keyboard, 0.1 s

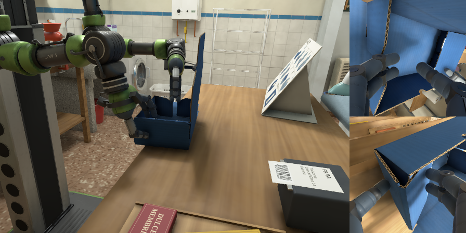R -69 281 649, 44 75 50, 13 -60 79, 50, tips 0 -34 145, 12 33 147, -12 33 147. L 8 255 829, 0 79 -62, 0 -62 -79, 24, tips 0 21 145, 12 -20 147, -12 -20 147. Base. Camera 1206, 1 37 93, 100 -3 0

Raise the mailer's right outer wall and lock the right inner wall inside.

R> f3 w1 k2 x1 L> z4
